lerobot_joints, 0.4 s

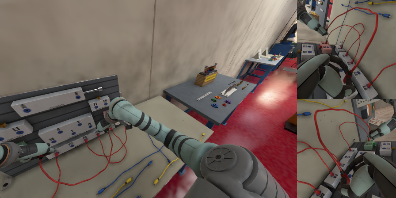R joints 41 26 -21 115 79 -112 -9, 497 -106 207, 51 -21 -84, 13 98 -17, 3, tips 15 27 91, 16 47 92, 6 38 53. L joints 40 25 -12 112 86 -119 -12, 507 144 212, 46 21 -86, -13 98 17, 2, tips 15 -29 90, 19 -48 92, 6 -37 54. Torso joints 291. Base. Head -38 31. Camera 107 -55 637, 64 -52 -57, -61 -79 5
{"right_j1.pos": 41.3, "right_j2.pos": 26.1, "right_j3.pos": -20.9, "right_j4.pos": 114.5, "right_j5.pos": 78.6, "right_j6.pos": -111.6, "right_j7.pos": -9.2, "right_grip.pos": 3, "right_thumb_x.pos": 14.8, "right_thumb_y.pos": 27.3, "right_thumb_z.pos": 90.7, "right_index_x.pos": 16.0, "right_index_y.pos": 47.4, "right_index_z.pos": 91.9, "right_middle_x.pos": 5.8, "right_middle_y.pos": 37.6, "right_middle_z.pos": 53.1, "left_j1.pos": 40.1, "left_j2.pos": 24.7, "left_j3.pos": -12.0, "left_j4.pos": 111.5, "left_j5.pos": 85.5, "left_j6.pos": -119.1, "left_j7.pos": -11.8, "left_grip.pos": 2, "left_thumb_x.pos": 14.7, "left_thumb_y.pos": -28.5, "left_thumb_z.pos": 90.4, "left_index_x.pos": 18.5, "left_index_y.pos": -48.0, "left_index_z.pos": 92.0, "left_middle_x.pos": 5.6, "left_middle_y.pos": -37.3, "left_middle_z.pos": 53.5, "t1.pos": 290.7, "forward.pos": 0.0, "left.pos": 0.0, "turn_left.pos": 0.0, "pan.pos": -37.6, "tilt.pos": 31.0}

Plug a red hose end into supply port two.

{"right_j1.pos": 36.0, "right_j2.pos": 24.6, "right_j3.pos": -20.5, "right_j4.pos": 110.1, "right_j5.pos": 72.4, "right_j6.pos": -101.5, "right_j7.pos": -25.2, "right_grip.pos": 0, "right_thumb_x.pos": 15.7, "right_thumb_y.pos": 36.7, "right_thumb_z.pos": 86.7, "right_index_x.pos": 17.5, "right_index_y.pos": 37.5, "right_index_z.pos": 85.9, "right_middle_x.pos": 5.8, "right_middle_y.pos": 37.6, "right_middle_z.pos": 52.9, "left_j1.pos": 38.4, "left_j2.pos": 16.2, "left_j3.pos": -15.7, "left_j4.pos": 100.1, "left_j5.pos": 72.8, "left_j6.pos": -107.0, "left_j7.pos": -28.4, "left_grip.pos": 0, "left_thumb_x.pos": 17.3, "left_thumb_y.pos": -47.6, "left_thumb_z.pos": 78.3, "left_index_x.pos": 19.1, "left_index_y.pos": -30.2, "left_index_z.pos": 78.0, "left_middle_x.pos": 5.6, "left_middle_y.pos": -38.3, "left_middle_z.pos": 52.5, "t1.pos": 290.5, "forward.pos": 0.0, "left.pos": 0.2, "turn_left.pos": 0.0, "pan.pos": -37.6, "tilt.pos": 31.0}
